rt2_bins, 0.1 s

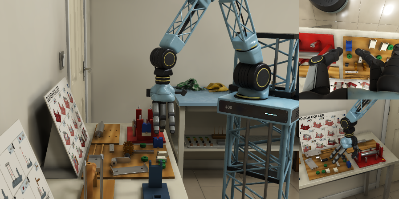R 567 -169 968, -1 -1 -100, 75 66 -1, 37, tips 0 -31 176, 30 125 157, 0 29 178, -30 125 157. Base. Camera 1805 712 1404, -78 -59 -21, -61 79 2

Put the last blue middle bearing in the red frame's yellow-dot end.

0 128 128 124 128 128 128 193 128 128 128 128 128 128 128 128 128 128 128 128 128 128 128
